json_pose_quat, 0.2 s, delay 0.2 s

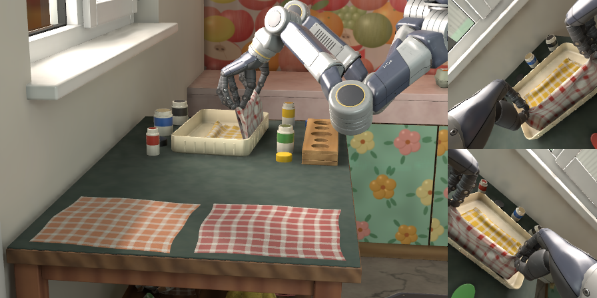R 552 -78 902, 1 0 -100, 100 3 1, 0, tips 16 33 123, 21 48 125, 4 46 125, -13 47 121, -28 49 110. L 569 114 901, 1 -1 -100, -98 21 -1, 5, tips 14 -35 123, 21 -48 125, 4 -63 124, -13 -49 122, -28 -51 109. Base. Camera 368 1930 1278, 12 -96 -26, -99 -13 0
{"right": {"position": [0.552, -0.078, 0.902], "rotation": [0.003, 0.697, 0.717, 0.002], "gripper": 0.000, "thumb": [0.016, 0.033, 0.123], "index": [0.021, 0.048, 0.125], "middle": [0.004, 0.046, 0.125], "ring": [-0.013, 0.047, 0.121], "little": [-0.028, 0.049, 0.110]}, "left": {"position": [0.569, 0.114, 0.901], "rotation": [0.002, -0.630, 0.777, -0.006], "gripper": 0.005, "thumb": [0.014, -0.035, 0.123], "index": [0.021, -0.048, 0.125], "middle": [0.004, -0.063, 0.124], "ring": [-0.013, -0.049, 0.122], "little": [-0.028, -0.051, 0.109]}, "base": [0.000, 0.000, 0.000]}

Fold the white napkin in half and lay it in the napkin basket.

{"right": {"position": [0.576, -0.081, 0.886], "rotation": [0.002, 0.697, 0.717, -0.001], "thumb": [0.016, 0.045, 0.120], "index": [0.020, 0.040, 0.122], "middle": [0.004, 0.043, 0.123], "ring": [-0.013, 0.048, 0.121], "little": [-0.028, 0.048, 0.110]}, "left": {"position": [0.593, 0.112, 0.886], "rotation": [0.001, -0.629, 0.777, -0.001], "gripper": 0.000, "thumb": [0.016, -0.045, 0.120], "index": [0.020, -0.039, 0.122], "little": [-0.028, -0.052, 0.109]}}
